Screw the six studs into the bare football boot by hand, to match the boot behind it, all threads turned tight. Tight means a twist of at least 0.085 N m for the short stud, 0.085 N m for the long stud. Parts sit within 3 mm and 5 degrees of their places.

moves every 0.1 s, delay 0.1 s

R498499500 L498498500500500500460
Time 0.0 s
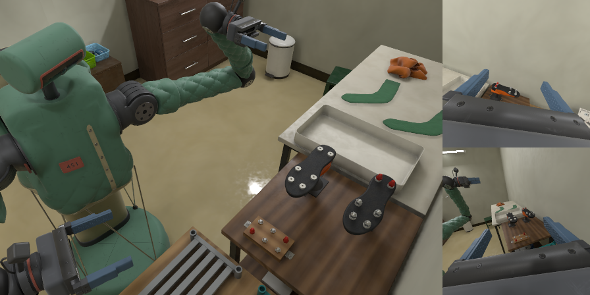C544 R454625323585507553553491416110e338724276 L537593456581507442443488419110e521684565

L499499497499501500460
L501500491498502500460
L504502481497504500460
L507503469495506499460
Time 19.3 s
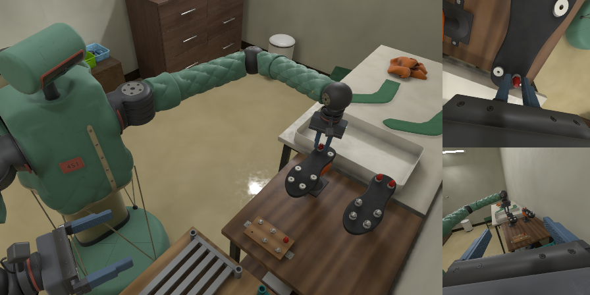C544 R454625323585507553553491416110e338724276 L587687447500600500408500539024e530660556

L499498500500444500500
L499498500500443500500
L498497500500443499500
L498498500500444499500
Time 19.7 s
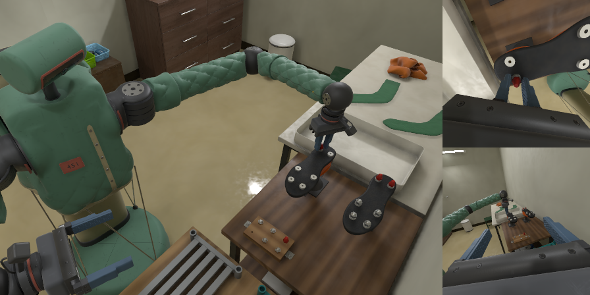C544 R454625323585507553553491416110e338724276 L588687447500600500408500460024e530661556

L499498500500444500500
L499498500499444500500
L499498500499443500500
L498498501500444500500
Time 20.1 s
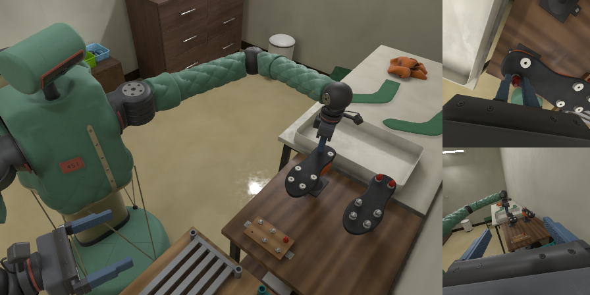C544 R454625323585507553553491416110e338724276 L588687447500600500467500406024e530661556

L498498500500445500500
L499498500500443500500e503499494
L499497500500443500500
L499497500500443500500
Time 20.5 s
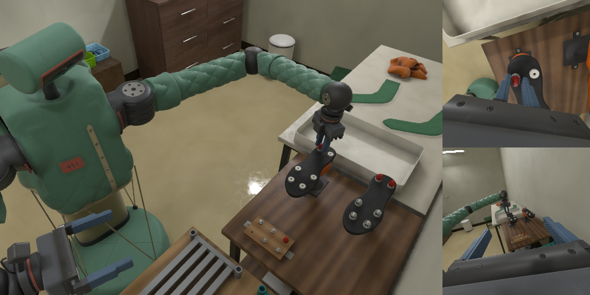C544 R454625323585507553553491416110e337724276 L588687447500600500544500410024e530661556

L498498500500444500500
L499498500500451500500
L499498500500457500483
L498498500500470500500
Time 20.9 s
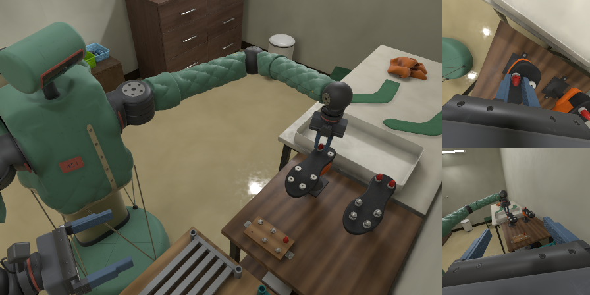C544 R454625323585507553553491416110e337724276 L588686447500600500591500459024e530661556

L498498500500482500500
L499498500500497500500
L499498500500509500500
L499498500500523500500
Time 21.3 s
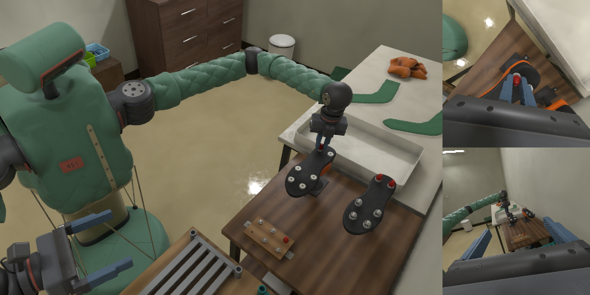C544 R454625323585507553553491416110e337724276 L587687447500600500599500485015e530661556

L499498500500535500500
L499498500500546500500
L500498500500554499500
Re502502500 L500498500500557499500e502498497
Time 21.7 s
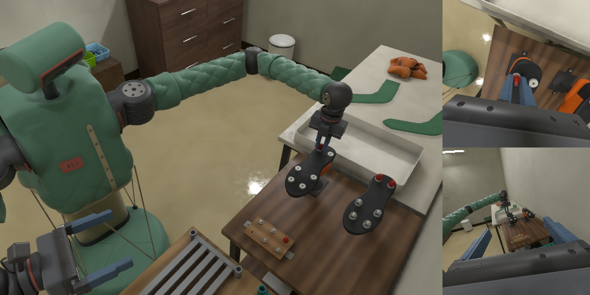C544 R454625323585507553553491416110e337724276 L587687447500600500577500436015e530661555

L500498500500557499500
L500498500500563500500
L500498500500564500500
L500498499499558499500
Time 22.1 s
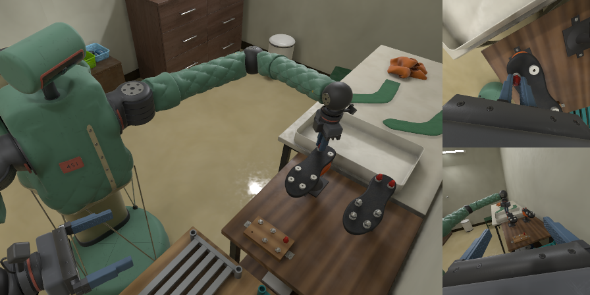C544 R454625323585507553553491416110e337724276 L587687447499600501507501400015e530660556

L500498499499558499500
L500498499499557499500
L500498499499558499500
L500498499499558499500
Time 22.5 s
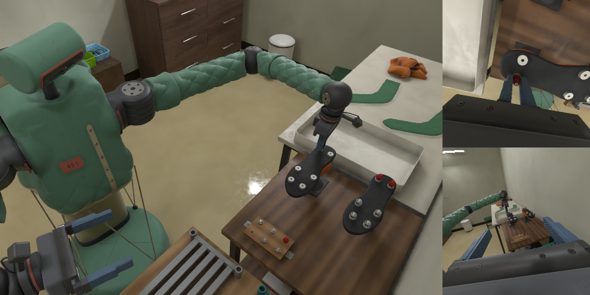C544 R454625323585507553553491416110e337724276 L587687447500600500433500426015e530660556

L500498499500558500500
L500498498500558500500
L499498498499557499500
L499498498499557499500
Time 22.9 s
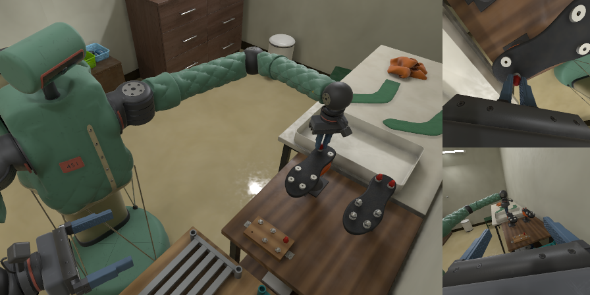C544 R454625323585507553553491416110e337724276 L587687447500600501400500499015e531661555

L499498499499558500500
L499498498500559500500
Re504501501 L499498498500557500500e503498496
L498498498499557500500
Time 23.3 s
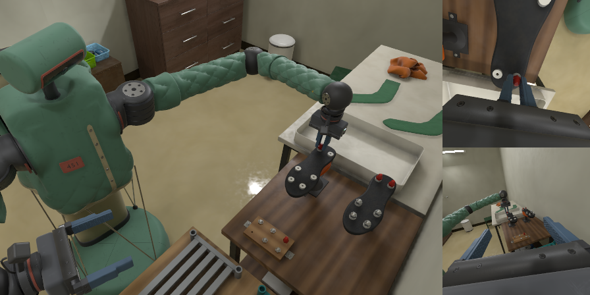C544 R454625323585507553553491416110e337724276 L588687447500600501430500572015e530661556

L498498499499560500500
L498498499500559500500
L498498499500556500500
L498498499500551500500
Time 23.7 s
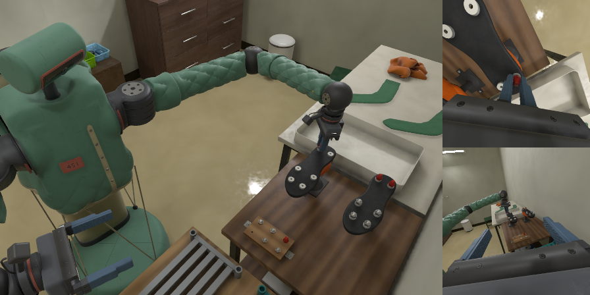C544 R454625323585507553553491416110e337724276 L588687447500600500495500600015e530660556

L498498499500544500500
L498498499500532500500
L498498499500520500500
L498498500500510500500
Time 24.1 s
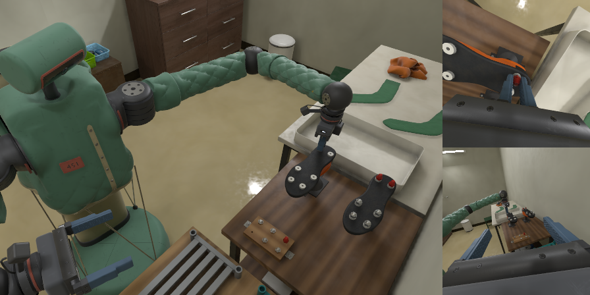C544 R454625323585507553553491416110e337724276 L588687447500600500555500584015e530660556

hold
hold
L498498500500495500510
L498498500500488500509
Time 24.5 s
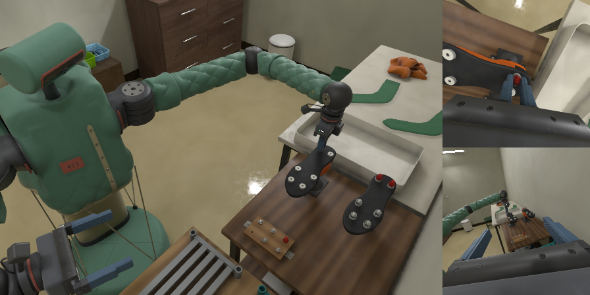C544 R454625323585507553553491416110e337724276 L588687447500600500559500581015e530660556

L498498500500476500500
L498498500500465500500
L499498500500454500500
L499498500499448500500
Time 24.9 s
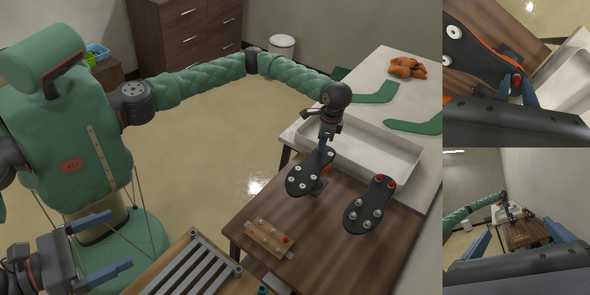C544 R454625323585507553553491416110e337724276 L587687447500600500523500597024e530661556

L499498500499444500500
L499498500500443500500
L499498500500443500500
L499498500500444500500
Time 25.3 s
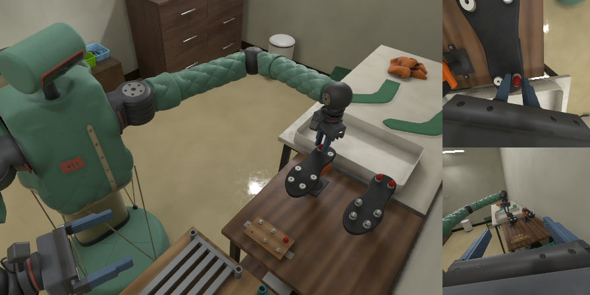C544 R454625323585507553553491416110e337724276 L588687447500600500456500590024e530661556

L498498500500444500500
Re503502501 L498498500500444500500e502498496
L498498500500443500500
L499497500500441500500
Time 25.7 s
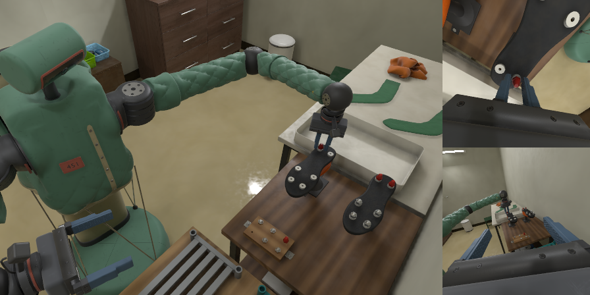C544 R454625323585507553553491416110e338724276 L587687447500600500403500523024e530661556

L499498501500442500500
L499498500500444499500
L498498500500443499500
L498499500500444500500
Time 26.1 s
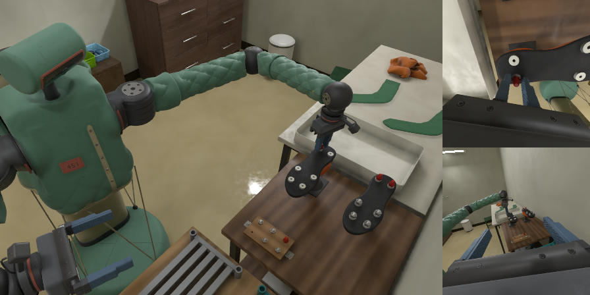C544 R454625323585507553553491416110e338724276 L588687447500600500418500443024e530660556

L499498501499443500500
L499498500499444500500
L498498500500443500500
L498498500500444500500
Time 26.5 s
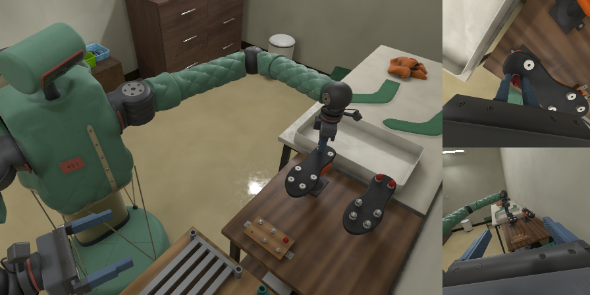C544 R454625323585507553553491416110e338724276 L587687447500600500485500401024e530661556

L499498500500443500500
L499498500500444500500
L499498500500444500500
L499498500500444500500e503498496
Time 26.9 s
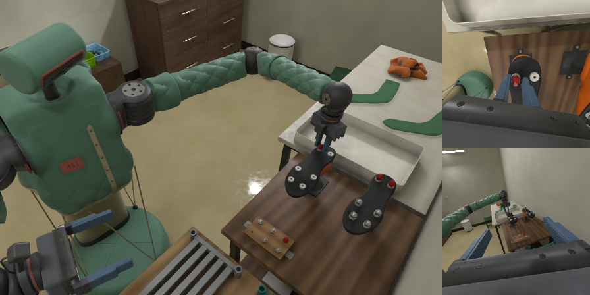C544 R454625323585507553553491416110e338724276 L588687447500600500562500422024e530661556

L499498500500451500500
L498498500500458500483
L498498501500470500500
L499498500500482500500
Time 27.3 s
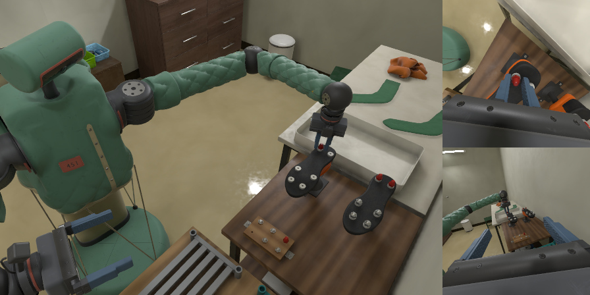C544 R454625323585507553553491416110e337724277 L587687447500600500597500477023e530660556

L499498500500496500500
L499498500500509500500
L499498500500523500500
L499498500500535499500
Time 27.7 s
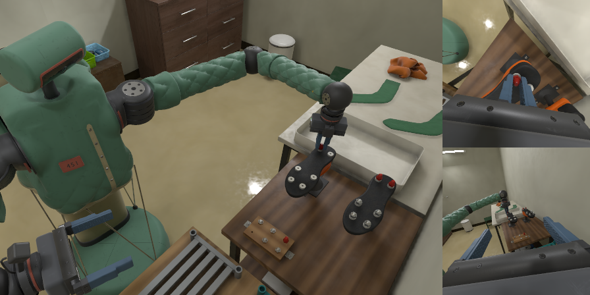C544 R454625323585507553553491416110e337724276 L587687447500600500597500477015e530660556

L499498500500547499500
L499498500500554500500
L500498500500557500500
L500498500500557499500
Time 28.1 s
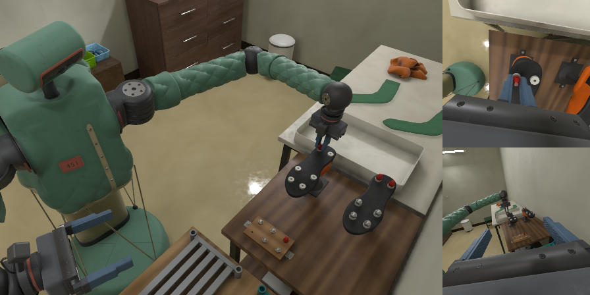C544 R454625323585507553553491416110e337724276 L587687447500600500561501421015e530660556

L500498500500556499500
L500498500500557499500
L500498499499556500500
L500498499499557500500
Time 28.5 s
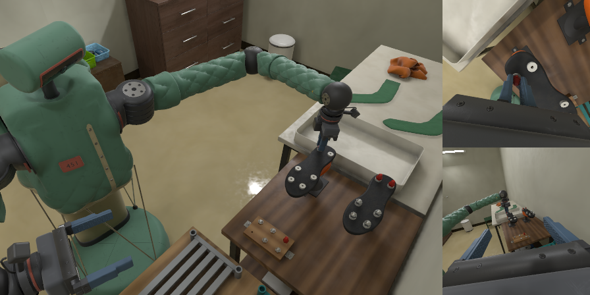C544 R454625323585507553553491416110e337724276 L587687447500600501496501400015e530661556

L500498499500557499500
L500498499500557499500
L500498499499557499500
Re502501500 L500498499499557499500e502498497
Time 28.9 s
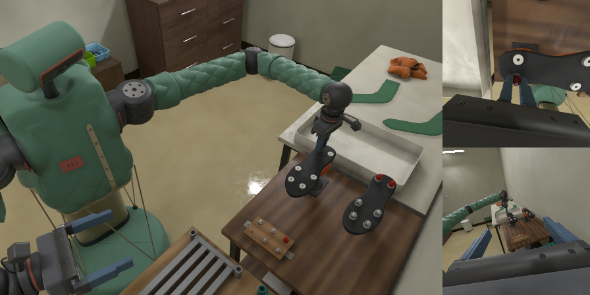C544 R454625323585507553553491416110e337724277 L587687447500600501418500443015e530661555

L499498499499556499500
L499498499500562500500
L499498499500562500500
L499498498499557500500
